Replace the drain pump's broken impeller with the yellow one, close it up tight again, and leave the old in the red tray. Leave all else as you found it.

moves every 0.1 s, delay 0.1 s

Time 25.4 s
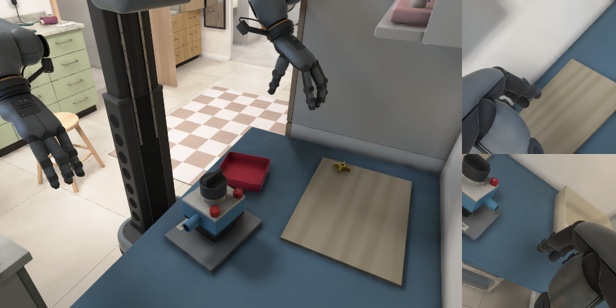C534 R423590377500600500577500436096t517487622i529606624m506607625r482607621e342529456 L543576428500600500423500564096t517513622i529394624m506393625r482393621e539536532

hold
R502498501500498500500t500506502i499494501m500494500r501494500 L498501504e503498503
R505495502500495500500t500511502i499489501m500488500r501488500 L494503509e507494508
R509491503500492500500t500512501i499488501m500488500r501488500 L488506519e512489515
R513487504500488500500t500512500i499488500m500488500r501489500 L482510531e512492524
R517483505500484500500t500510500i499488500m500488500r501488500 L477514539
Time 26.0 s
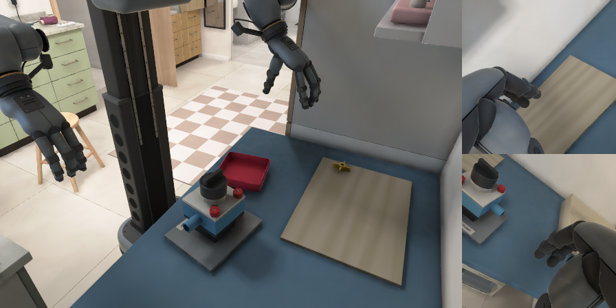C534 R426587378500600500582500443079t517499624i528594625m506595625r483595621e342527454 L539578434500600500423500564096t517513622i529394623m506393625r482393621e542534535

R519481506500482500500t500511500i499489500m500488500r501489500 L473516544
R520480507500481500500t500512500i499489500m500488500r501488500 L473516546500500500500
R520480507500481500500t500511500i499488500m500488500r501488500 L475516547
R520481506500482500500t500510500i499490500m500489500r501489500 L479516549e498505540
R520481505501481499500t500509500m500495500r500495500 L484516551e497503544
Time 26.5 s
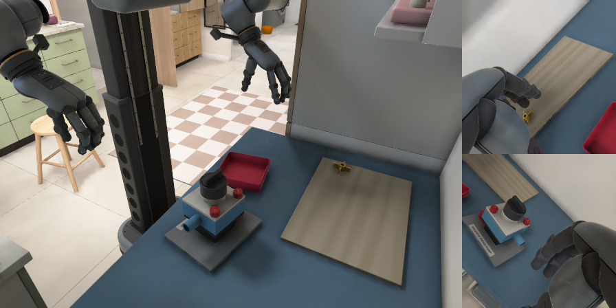C534 R436577381500600499597500474043t517516624i526575625m506576625r485576621e344520444 L526586458500600499423501564096t517513622i529394623m506393625r482393621e544535554

R520480506501481499500t500503500m500496500r500497500 L490515552
R520480507500481500500t500503500 L495513554
R520481506500482500500t500507498i500495499m500496499 L502511554
R520480506500481500500t500502500i500499500m500499500 L507511554
R520480506500481500500i500501500m500501500 L512510553e490467551
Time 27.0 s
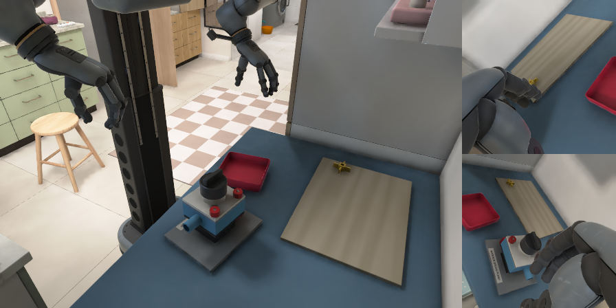C534 R447567384500600500600500509028t517525623i525568624m506569624r485571621e350517432 L522593487500600500424500564096t517513622i529394623m506393625r482393621e543531580

R520481506500481500500 L516509553e487460549
R519482506501482500500t500499500 L518508551e487454543
R517484505501484500500 L518506547
R514486504500487500500 L515505538
R509490503500491500500 L510503525
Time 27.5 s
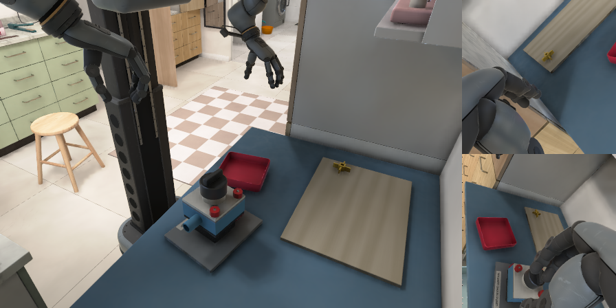C534 R456557388500600500591500542031t517523624i526571625m506571625r485571621e359513421 L531597514500600500423500564096t517513622i529394623m506393625r482393621e537508603

R505495501500495500500 L505502513
L502501505
hold
hold
hold
B501500506
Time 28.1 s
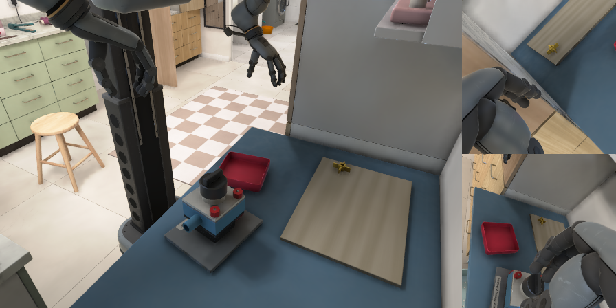C534 R458555388500600500588500547031t517523624i526571625m506571625r485571621e362512418 L533598518500600500423500564096t517513622i529394623m506393625r482393621e535501606

B504500520
R501500500 B508500539
R503500500 L502501501 B511501555
B512501562
R504500501 B512501560
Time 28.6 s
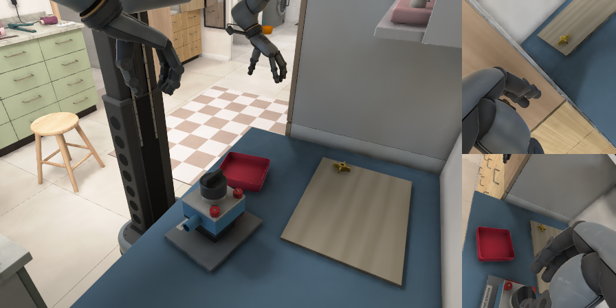C534 R478555390500600500582500558031t517523624i526571625m506571625r485571621e383512407 L536598529500600500416500554096t517513622i529394623m506393625r482393621e525501618

B510501550
B507500534
R495499500 B503500514
R495499498 L497498498
R496500498
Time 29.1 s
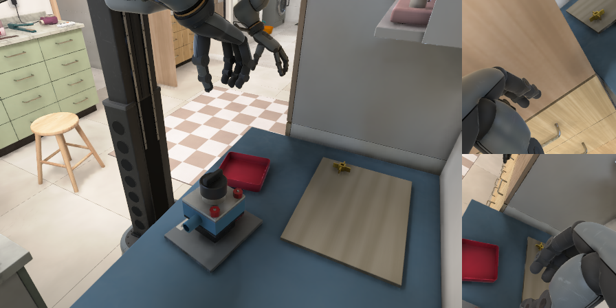C534 R500555396499600500573501568031t517523624i526571625m506571625r485571621e399512400 L539599542499600500409499542096t517513622i529394623m506393625r482393621e517501627

hold
hold
hold
hold
hold
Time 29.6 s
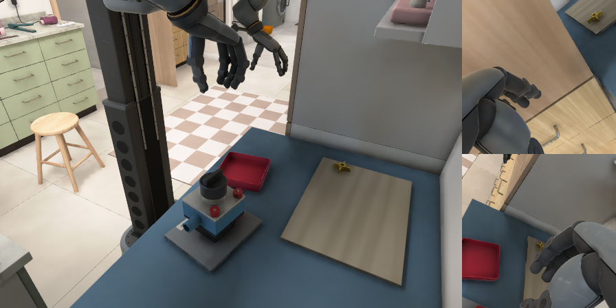C534 R498555395500600500574500568031t517523624i526571625m506571625r485571621e398512401 L538598540500600500410499543096t517513622i529394623m506393625r482393621e518501626

hold
hold
R500503500e500503500 L500503500e500503500
R501509500e500509500 L501509500e500509500
R501516501e500516500 L500516500e500516500
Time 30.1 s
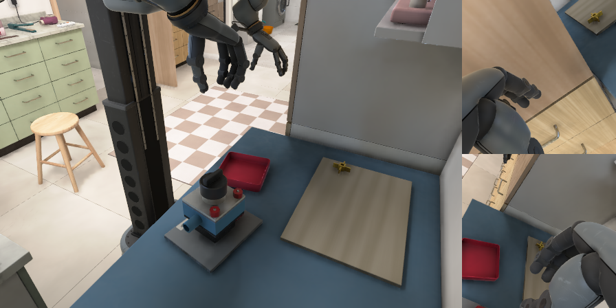C534 R498556395500600500574500568031t517523624i526571625m506571625r485571621e398512401 L538599540500600500410500543096t517513622i529394623m506393625r482393621e518501626

R500521500e500520500 L500521500e500521500
R499526500e500523500 L500526500e500525500
R500525500e500523500 L500525500e500525500
R500524500e500524500 L500524500e500524500
R500522500e500523500 L500523500e500523500
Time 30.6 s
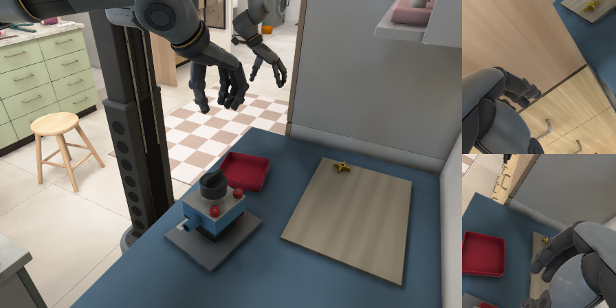C534 R498568396500600500574500568031t517523624i526571625m506571625r485571621e398523401 L538611540499600500410499543096t517513622i529394623m506393625r482393621e518513626

R499522500e499522500 L500522500e500522500
R500522500e500523500 L500522500e500522500
R500521500e500522500 L500521500e500522500
R500522500e500522500 L500522500e500522500
R500522500e500522500 L500522500e500522500
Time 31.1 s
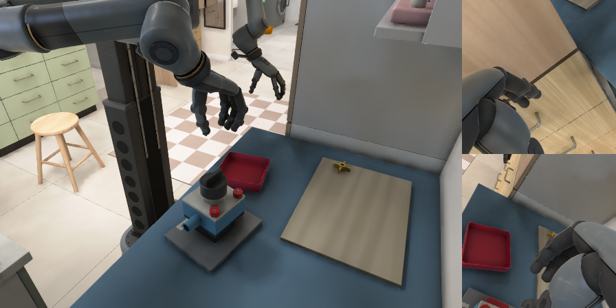C534 R498580396500600500574500568031t517523624i526571625m506571625r485571621e398535401 L538623540500600500410500543096t517513622i529394623m506393625r482393621e518526626

R500521500e500522500 L500521500e500521500
R500518500e500520500 L500518500e500518500
R500512500e500517500 L500512500e500513500
R500505500 L500505500
hold
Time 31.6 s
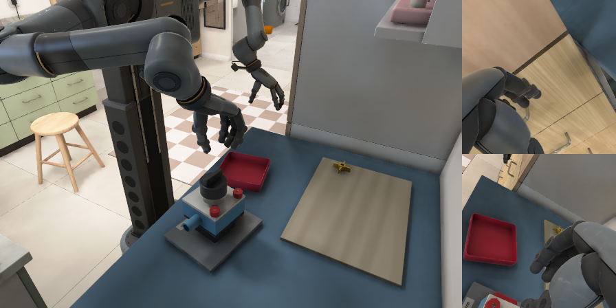C534 R499590395500600500574500568031t517523624i526571625m506571625r485571621e398546401 L538633540500600500410500543096t517513622i529394623m506393625r482393621e518536626

hold
R500501501 L499501501
hold
R499501500
R493503501500501500500
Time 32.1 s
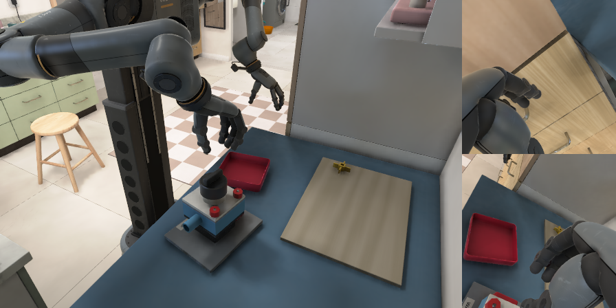C534 R499590396500600500574500568031t517523624i526571625m506571625r485571621e398547401 L538633541500600500410500543096t517513622i529394623m506393625r482393621e518536626

R487507502
R489511502
R494514501 L500500499
R499522500
R501530500 L501501500
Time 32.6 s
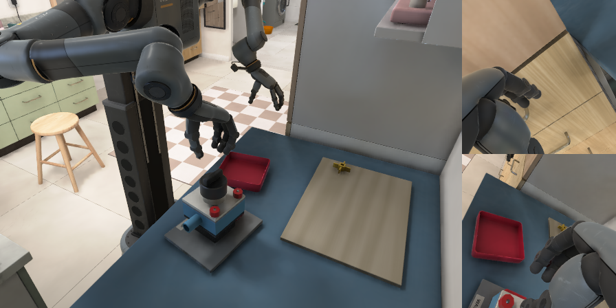C534 R494594396500600500574500567031t517523624i526571625m506571625r485571621e394549403 L538633540500600500410500543096t517513622i529394623m506393625r482393621e518536626

R501533500
R500531500
R499526500e502506500
R499519499
R496511494
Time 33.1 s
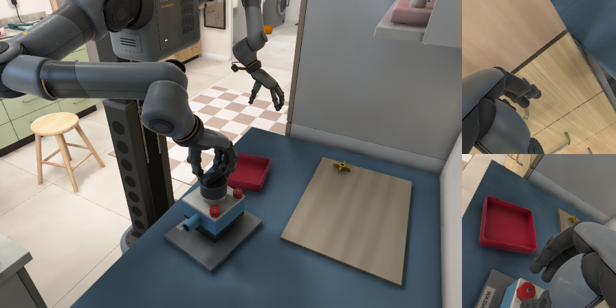C534 R494610396500600500574500567031t517523624i526571625m506571625r485571621e395554404 L538633540500600500410500543096t517513622i529394623m506393625r482393621e518536626

R492506492
R481503506
R474501522
R493501525i500498500m500495499
R522500515 L498499500
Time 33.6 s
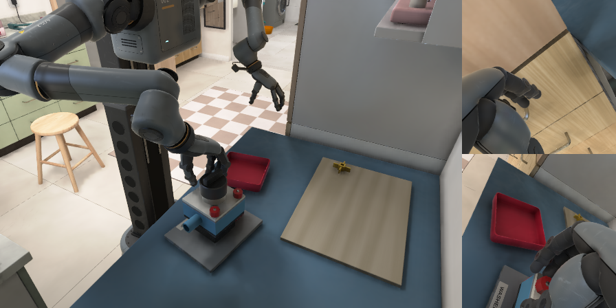C534 R489614399500600500574500567034t517523624i526571625m506575625r485573621e389553407 L539633540499600500410499543096t517513622i529394623m506393625r482393621e518536626

R532500499m500499500r500497499
R525500486r500499500
R503500479 L501501500
R483500478t495504499
R470501498t497504500
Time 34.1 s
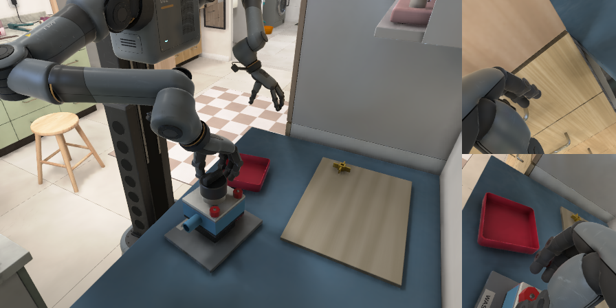C534 R496614396500600500574500567033t518521624i526571625m506570625r485571621e395554404 L538633540499600500410499543096t517513622i529394623m506393625r482393621e518536626

R470500521t499501500e470488514
R493501525
R522500515m500495499 L499499500
R532499499r500498499
R524500486
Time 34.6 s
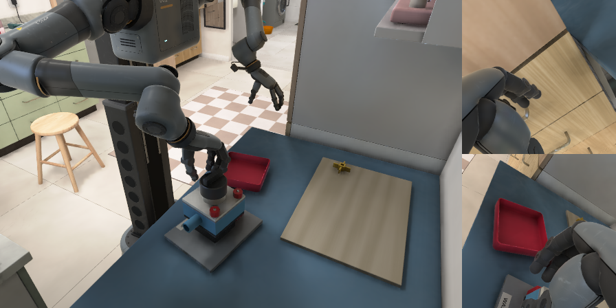C534 R492614403500600500574500567031t516523624i526571625m506571625r485571621e392552405 L537633541500600500410500543096t517513622i529394623m506393625r482393621e518536626

R502501478
R483500478 L500500500
R471501499
R470500521
R493501525m500496499e489492504
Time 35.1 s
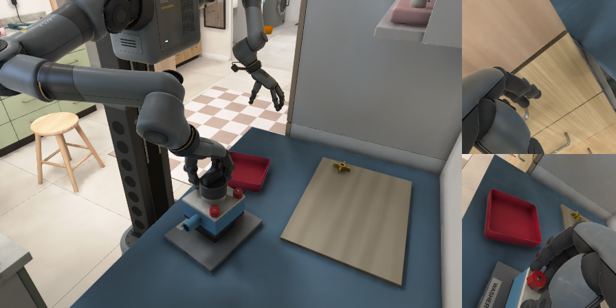C534 R492614396501600500574500567034t516522624i526572625m506574626r485571621e392552405 L538633540499600500410499543096t517513622i529394623m506393625r482393621e518536626

R522500514m500495499
R532499498m500499500
R524500486
R506500484
R492498487
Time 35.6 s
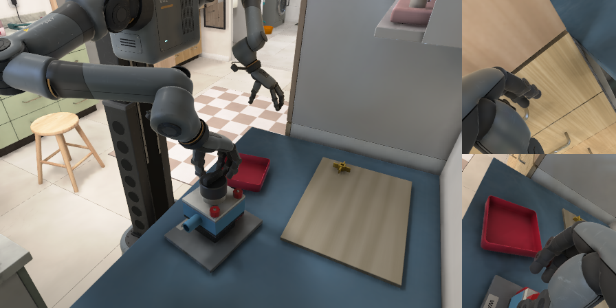C534 R497614400499600500574501567036t521518624i526571625m506570625r485571621e397552402 L538633540500600500410500543096t517513622i529394623m506393625r482393621e518536626

R490498494t497505499
R495499499t500502500
L500500501
Rt501500500
R500500499
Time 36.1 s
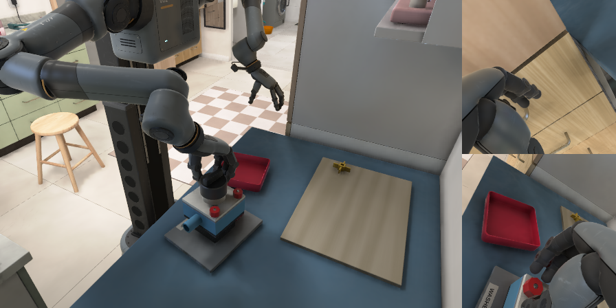C534 R495613396500600500574500567030t516524624i526571625m506570625r485571621e395552403 L538633540500600500410500543096t517513622i529394623m506393625r482393621e518536626

R496501495
R490502492500501500500
R480502506
R474501523 L500500499
R494501525e492492503
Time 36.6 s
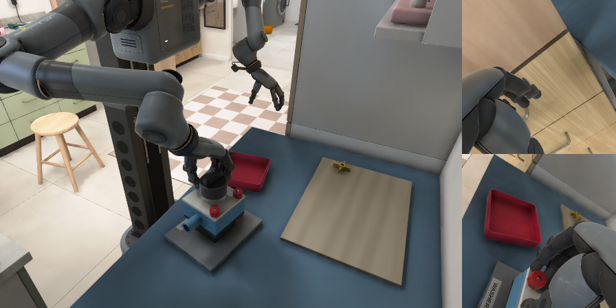C534 R491613396501600500575500566034t517523624i526572625m506575626r485571621e392551405 L538633541499600500410499543096t517513622i529394623m506393625r482393621e518536626

R523500514m500496499
R532500498
R524501486 L502501499
R502500480
R483500478t494504500
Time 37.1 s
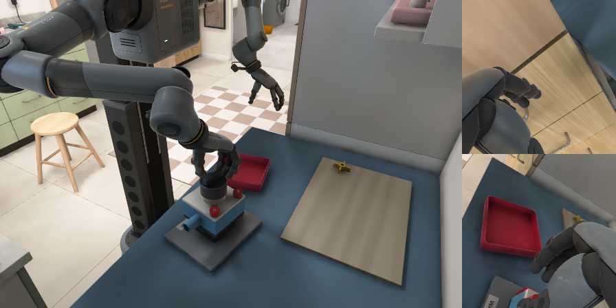C534 R497614400499600500575501566034t522520624i526571625m506570625r485571621e397551402 L538633540500600500410500543096t517513622i529394623m506393625r482393621e518536626

R471501497
R470500520t499501500
R493500526m500496499e491490503
R522500516m500495499
R531500498
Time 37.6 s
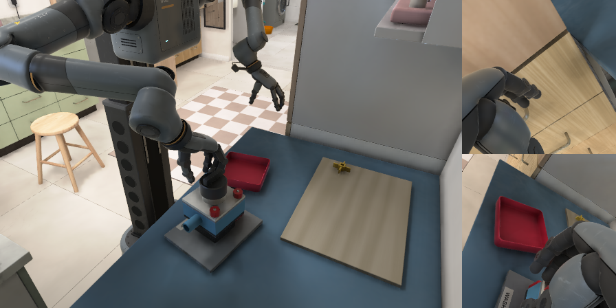C534 R489614402500600500575500566031t516523624i526571625m506571625r485572621e389548405 L538633540499600500410500543096t517513622i529394623m506393625r482393621e518536626

R524501485
R502500479
R484500478m500501500
R471501499
R470500521
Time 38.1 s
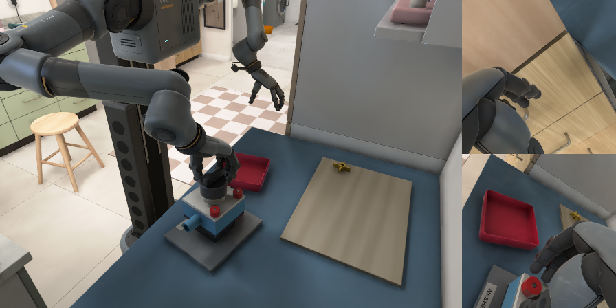C534 R494614395500600500575500566032t517522624i526571625m506570625r485571621e395549402 L538633540499600500410499543096t517513622i529394623m506393625r482393621e518536626

R493500525m500496499e492491503
R523500515m500495499e518497489
R532500499m500499500e527504486
R524501485e521508491
R502500478
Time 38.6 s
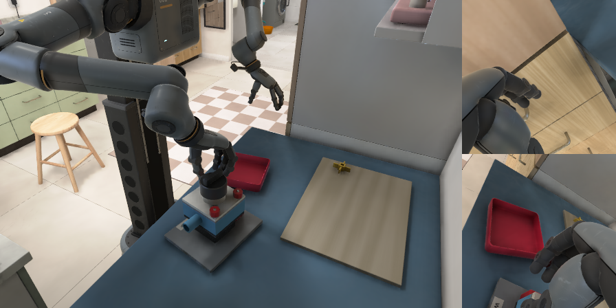C534 R495614402500600500575500567031t517523624i526571625m506570625r485571621e396547402 L538633541500600500410500543096t517513622i529394623m506393625r482393621e518536626

R484499477
R471501498t497504499
R470500521t500501500
R493501526
R522500515m500495499r500499500
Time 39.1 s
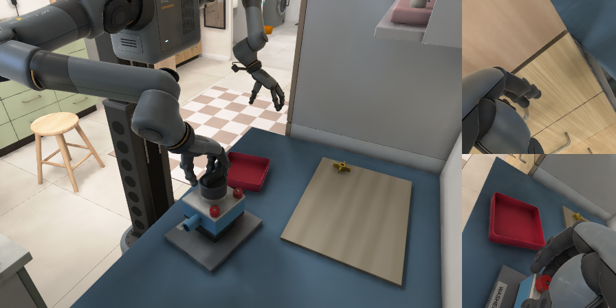C534 R488614400500600500575500566032t516523624i526571625m506573625r485574621e390544405 L538633540499600500410499543096t517513622i529394623m506393625r482393621e518536626

R532499499r500498500
R523501486
R501501479e504500498
R484500478t494504499
R471500498t496504499
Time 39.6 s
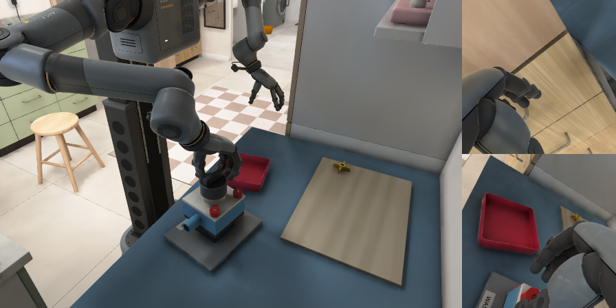C534 R496614398500600500575500566034t519520624i526571625m506570625r485571621e397546401 L538633540500600500410500543096t517513622i529394623m506393625r482393621e518536626

R470500520t499501500
R493501525
R522500515
R532499499t501500500
R524501486
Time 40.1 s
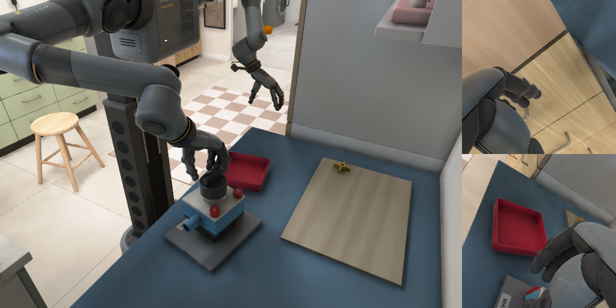C534 R492613403500600500575500567031t516523624i526571625m506570625r485571621e393542402 L538633541500600500410500543096t517513622i529394623m506393625r482393621e518536626

R502501479e504501498
R483500478t493504499
R471500498t496504499
R470500521t499501500
R493501525
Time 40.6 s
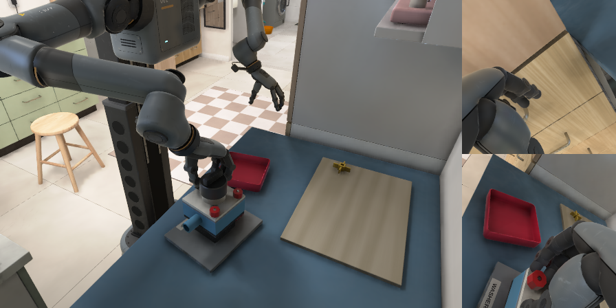C534 R492613396501600500575500566034t516523624i526572625m506574626r485571621e394541402 L538633540499600500410499543096t517513622i529394623m506393625r482393621e518536626

R523500514
R532500498t501500500
R523501486
R502500479
R484500478t494504499e492492503
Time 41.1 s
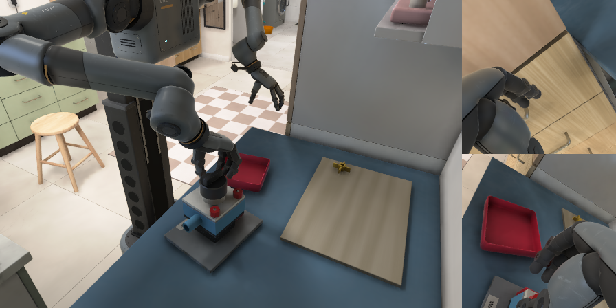C534 R497614400499600500575501567035t522519624i526571625m506570625r485571621e398542400 L538633540500600500410500543096t517513622i529394623m506393625r482393621e518536626

R471501498t496504499e479483509
R470500521t499501500e475481512
R493501525e494487502
R521500515e517503491 Le500500501
R531499499e522520490
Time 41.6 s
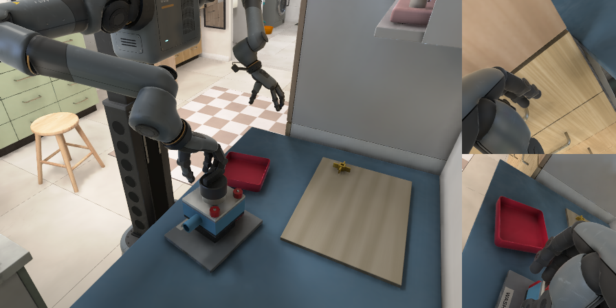C534 R489614401500600500575500566031t516523624i526571625m506571625r485572621e392536403 L538633541499600500410499543096t517513622i529394623m506393625r482393621e518536626

R524501487e516524494
R507500484
R493498486
R491499493500499499500t496506499 L500500501
R495499498t499502500
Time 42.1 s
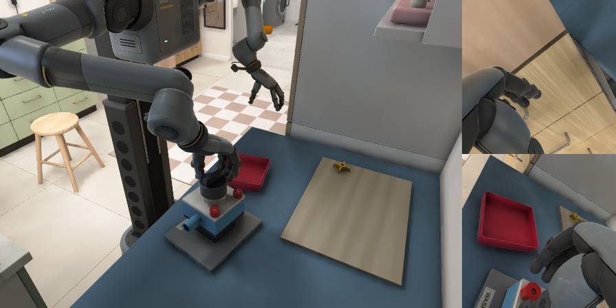C534 R496613397500600500575500566033t517522624i526571625m506570625r485571621e397542400 L538633540500600500410500543096t517513622i529394623m506393625r482393621e518536626

hold
R500500500t501499500
hold
R499500499 L500500499
R495501495
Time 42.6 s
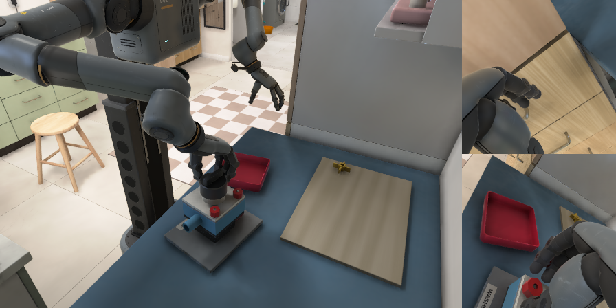C534 R495613396500600500574500567031t517523624i526571625m506570625r485571621e397541400 L538633541499600500410500543096t517513622i529394623m506393625r482393621e518536626

R491502492
R482502504
R474501521
R491502526
R521500516
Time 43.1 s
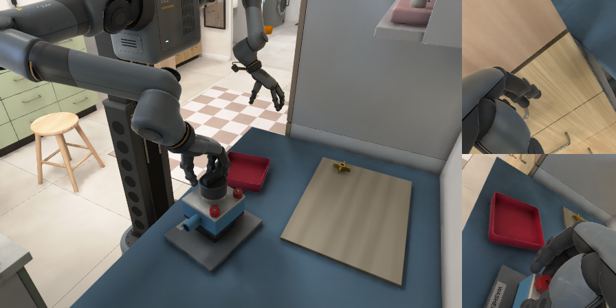C534 R489614399501600500574499567034t517523624i526571625m506575626r485572621e391538403 L539633540499600500410499543096t517513622i529394623m506393625r482393621e518536626

R532499500
R526500486
R505501481e507503497
R486500478t495505499e495493502 L500500500
R476500491
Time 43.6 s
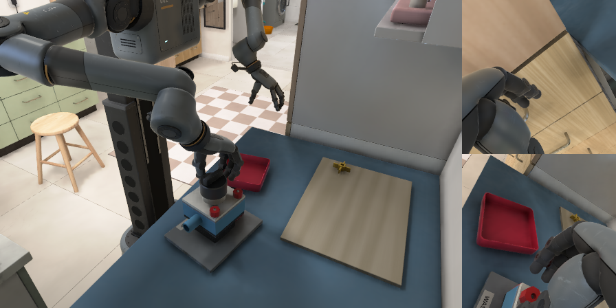C534 R497614398500600500574500567035t518519624i526571625m506570625r485571621e399541400 L538633540499600500410499543096t517513622i529394623m506393625r482393621e518536626

R478499508t500502500
R496500519
R515501521
R524500508
R520500492500501500500
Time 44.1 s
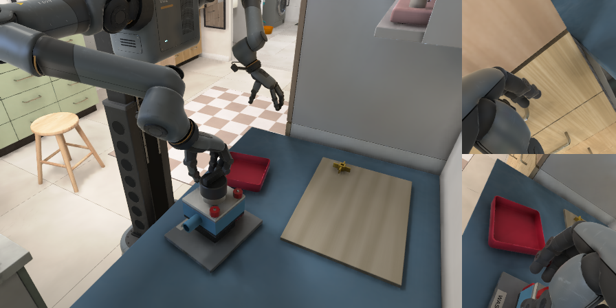C534 R493614401500600500574500567031t517523624i526571625m506571625r485571621e396536401 L538633541500600500410500543096t517513622i529394623m506393625r482393621e518536626

R506499485500504500500t499500500e504500498
R494498485500508499500t494504499 L500500500
R491499492500507500500t496506499
Rt499502500
Rt501500500
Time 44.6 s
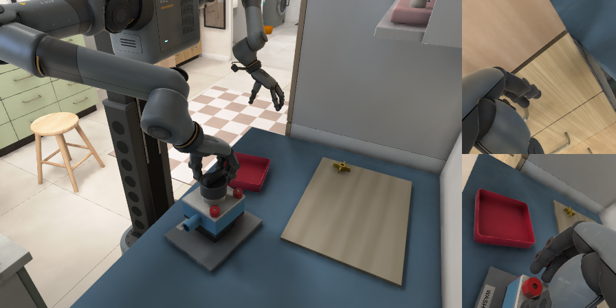C534 R495613396500600500580500560031t516523623i526571625m506570625r485571621e397535400 L538633540499600500410499543096t517513622i529394623m506393625r482393621e518536626

hold
hold
R499500500
R499500500t500505500i499494500m500495500r500495500
R498500500 L500500500
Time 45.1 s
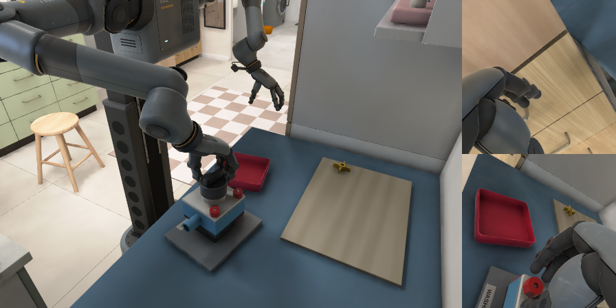C534 R495613396500600500580500560031t517523624i526570625m506570625r485571621e397535400 L538633540499600500410499543096t517513622i529394623m506393625r482393621e518536626

Rt500505500i499494500m500495500r500495500
Rt500504500i499493500m500494500r500495500
R500499500500500499500t500504500i500498500m500494500r500495500
Rt500504500i500499499m500494500r500495500
Rt500504500m500499499r500495500
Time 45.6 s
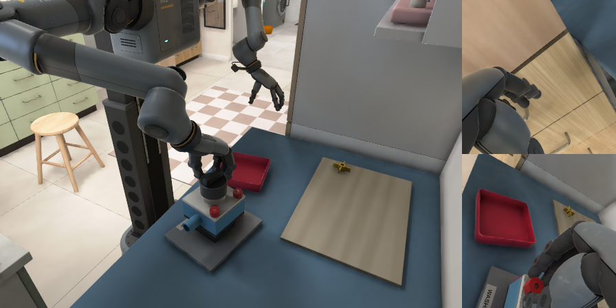C534 R494613397501600500580500560016t517530624i525564626m506561625r486562621e396534400 L538633540499600500410499543096t517513622i529394623m506393625r482393621e518536626

Rt500503499i499494499m500498499r501493500
R500500500500498500500t500507498i499491499m500497499r500496499
R500500500500493500500t501509497i499491498m500496498
R500500499500489500500t501511497i499492497m500496498r500497499
R500499499500487500500t502512496i499492497r500499500
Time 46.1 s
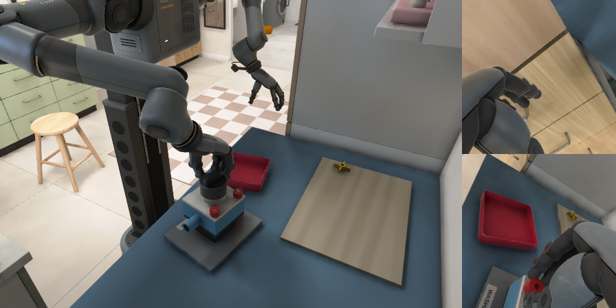C534 R494613397501600500575500566013t517531623i525561625m506560625r487557621e397536400 L538633540499600500410500543096t517513622i529394623m506393625r482393621e518536626

R500498499500487500500i499491497r500499500
R500498500500487500500r500499500
R500498500500489501500
R500499500500494501500
R500500500500498500500
